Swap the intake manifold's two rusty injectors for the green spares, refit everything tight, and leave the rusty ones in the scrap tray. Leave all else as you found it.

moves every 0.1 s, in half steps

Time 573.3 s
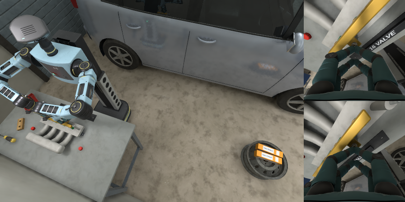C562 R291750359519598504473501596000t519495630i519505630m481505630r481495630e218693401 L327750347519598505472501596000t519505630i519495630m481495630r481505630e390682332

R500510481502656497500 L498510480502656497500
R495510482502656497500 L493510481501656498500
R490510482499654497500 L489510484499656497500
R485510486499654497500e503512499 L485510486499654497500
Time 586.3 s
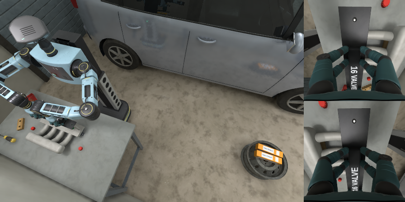C562 R282741355500600500535500594023t518481630i519520631m481520631r481481631e219687398 L323741340500600500466500406023t519520630i519480631m481480631r481520631e399690334

R500514500 L502514501
R501514503 L502514501
R501512503 L502510501
L502506501
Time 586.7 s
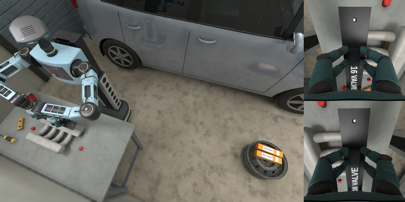C562 R282744355500600500534500594023t518481630i519520631m481520631r481481631e219688398 L323744340500600500466500406023t519520630i519480631m481480631r481520631e399691334

hold
hold
hold
R501502503 L501502503
R501506503 L501506503
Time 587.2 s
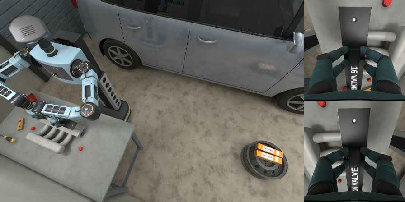C562 R282744355500600500535500594023t518481630i519520631m481520631r481481631e219688398 L323744340500600500466500406023t519520630i519480631m481480631r481520631e400691335

R501510503 L501510503
R501512503t500514495i500476490m500476490r500523491 L502512501t500486495i500523490m500523490r500477490
Rt500505499i500492498m500492498r500508498 Lt500495499i500508498m500508498r500492498
Rt500499500i500501500m500501500r500499500 Lt500501500i500499500m500499500r500501500
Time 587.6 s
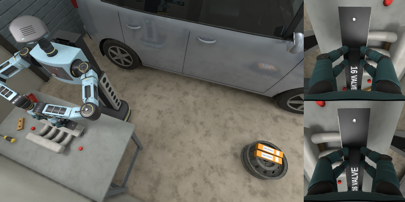C562 R282746355500600500535500594025t518480631i519521631m481521631r481480631e219689398 L323746340500600500466500406025t519520630i519479631m481479631r481520631e400692335

Rt500497500i500503500m500503500r500497500 Lt500503500i500497500m500497500r500503500
Rt500497500i500503500m500503500 Lr500503500
hold
Rr500499500 Lt500501500i500499500m500499500
Rt500499500i500501500m500501500r500498500
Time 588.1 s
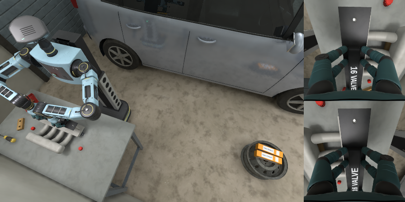C562 R282746355500600500535500594032t518476631i519524631m481524631r481476631e219689398 L323746340500600500466500406031t519523630i519476631m481476631r481524631e400692335

Rt500499500i500501500m500501500r500498500
Rt500498500r500498500 Li500499500m500499500r500501500
Lt500501501
Lt500502501i500499500m500499500r500502500
Li500499500m500499500
Lr500501500
hold
R499488502500498500500t500501500i500496499m500496499r500504499 L502488501500498500500t500499500i500501500m500501500r500499500
R496470500500496500500t500506499i500490497m500490497r500511497 L502468497500492500500
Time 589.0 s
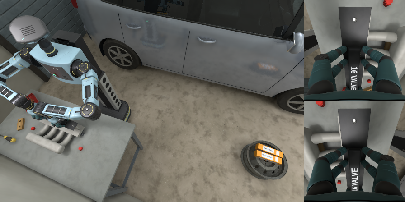C562 R282746355500600500534500594033t518475631i519524631m481524631r481475631e219689398 L323746340500600500466500406034t519525631i519475631m481475631r481525631e400692335

R475450494500484500500t500502500i500496499m500496499r500505499 L512448477500482500500
R446436488499466502500t500500501i500502501m500502501r500498501 L524434447500468500500
R410440479500442500500 L542440411500454500500
R377462470500422500500m500504501 L554462380500444500500
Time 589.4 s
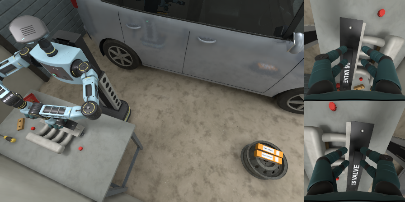C562 R274737353500600500518500598030t518476631i519522631m481522631r481478631e216685402 L327736332500600500481500402032t519524631i519476631m481476631r481525631e403688335

R360494464500408500500 L563494362500438500500
R355528463499400502500 L566526357498436499500
R369564467499400502500 L561560368498436499500
R393598475499408502500 L553594389498440499500
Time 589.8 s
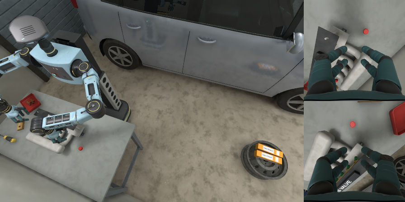C562 R251739346501600500464500593031t518476631i519524631m481524631r481476631e211686411 L337739309500600501517501402032t519524631i519476631m481476631r481525631e409688337

R421626483499420502500 L539624418498446499500
R449644491499434502500 L527646446497454498500
R472638496499450502500e509540494 L515642472496466500500
R487612501496466502500 L509618489496476500500
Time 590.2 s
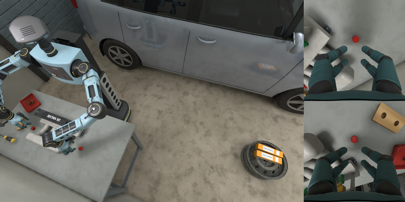C562 R240761343501600501430500571031t518476631i519524631m481524631r481476631e211692412 L343760298500600501544501410032t519524631i519476631m481476631r481525631e407696338

R498574503496478502500 L504580498497486501500
R502540504 L502542504
hold
hold
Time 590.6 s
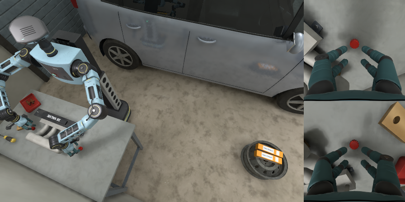C562 R240770343500600500423500564031t518476631i519524631m481524631r481476631e212695412 L343770297500600500550500413032t519524631i519476631m481476631r481525631e406700338

hold
hold
R501518503 L500518500e490498496
R501536503 L500536500e487508499
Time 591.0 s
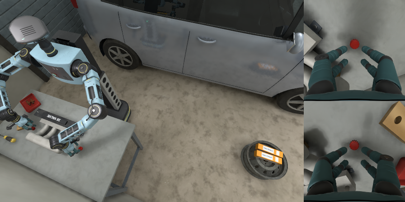C562 R240772343500600500423500564031t518476631i519524631m481524631r481476631e212695412 L343772297500600500550500413032t519524631i519476631m481476631r481525631e406700338

R501548503501500498500 L500548500
R502546501t500506500i500495500m500495500r500506500 L499546502t500495500i500504500m500505500r500495500
R502532501 L501532503
Rt500506500i500495500m500495500r500506500 L501516503t500495500i500504500r500495500
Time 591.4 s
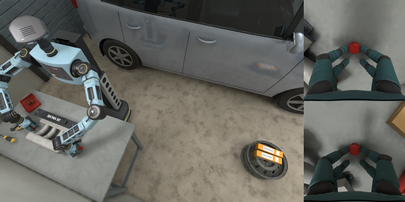C562 R240779343501600500423500564024t518481632i519521631m481520631r481481631e214698410 L343779297500600500550500413025t519520631i519479631m481480631r481521631e404702338

Rt500502500m500495500r500504500 Lt500495500i500504500m500504500r500495500
Rt500504499i500495499m500496499r500505499 Lt500499500i500500501m500502500r500498500
R501500503t500510496i500485495m500488496r500513495 Lt500494498i500509497m500508497r500492497
Rt500515493i500477490m500481491r500520490 Lt500489495i500519492m500516493r500484493
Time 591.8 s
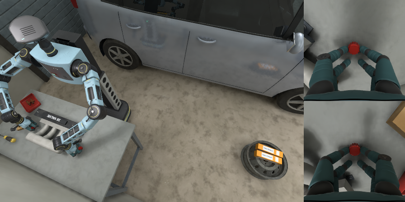C562 R240779343500600500423500564021t518483631i519520631m481512629r481490629e214699410 L343779297500600500550500413022t519518631i519480631m481485630r481515630e404703338

Rt500516493i500474489m500481491r500519490 Lt500485493i500525489m500521490r500479490
Rt500517493i500473488r500513493 Lm500516493
Rt500516494m500489495r500511495 Lt500484494i500525489r500490495
Ri500474488 Lt500485495
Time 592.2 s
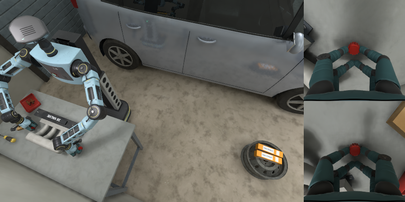C562 R240779343500600500423500564020t518483630i519519631m481507627r481495626e214699410 L343779297500600500550500413020t519517630i519481630m481494626r481506626e404703338

hold
hold
R501474503500484500500 L502488501500496500500
R501446503500462500500 L501474503500494500500
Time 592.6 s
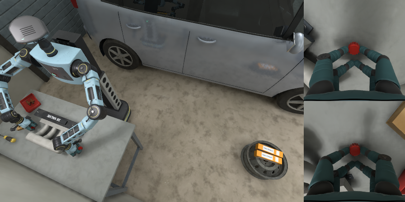C562 R240778343500600500420500561020t518483630i519519631m481507627r481496627e213698410 L343779297500600500551500414020t519517630i519481630m481494626r481506626e404703338

R499400502500428500500 L501450503500490500500
R503366502500400500500 L501430506500484500500
R507354507500380500500 L501410510500478500500
R514360511500368500500 L500398519500472500500
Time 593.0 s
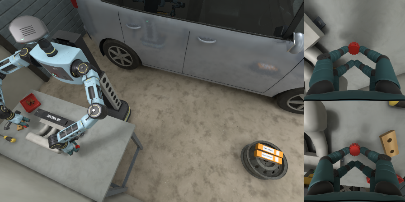C562 R240757343500600500400500508020t518483630i519519631m481507627r481496627e211691413 L343767298500600500559500419020t519517630i519481630m481494626r481506626e407699338

R522388521500364500500 L500394531500466500500
R532416527500360500500 L498396541500458500500
R540444534500360500500e496474507 L497406557500452500500
R547464539500360500500 L496418573501446498500
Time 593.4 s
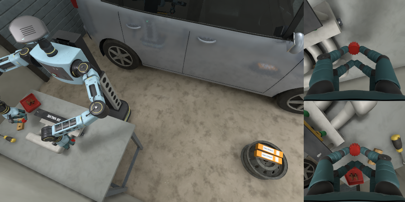C562 R246743348500600499425499434020t518483630i519519631m481507627r481496627e209685415 L342750305500600499577500436020t519517630i519481630m481494626r481506626e411693338

R551478544502360501500 L496434589503444499500
R552486545503362499500 L495450598503442499500
R554492546503362499500 L495466598502444501500e517488506
R553496543501368498500 L495480591502450501500
